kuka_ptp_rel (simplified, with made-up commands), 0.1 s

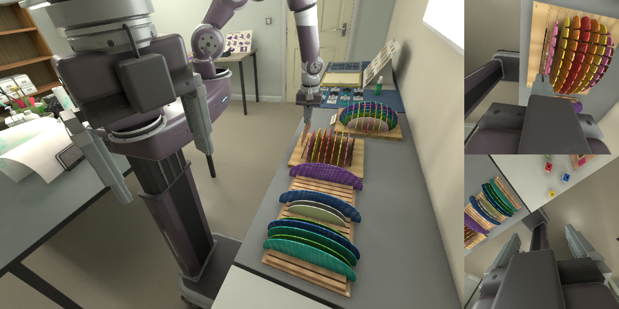R joints 36 -6 14 117 0 54 -10, 290 -351 477, 0 0 -100, -43 -90 0, 94. L joints 30 41 34 93 -5 12 60, 371 372 170, 0 2 -100, 100 -8 0, 2. Torso joints 948. Base. Camera 451 -490 613, -39 72 -58, 91 39 -13

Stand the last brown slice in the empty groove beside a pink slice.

L: PTP_REL {A1 0.29, A2 2.87, A3 0.40, A4 -2.51, A5 -0.72, A6 -0.51, A7 1.29}
L: GRIP(0.1)
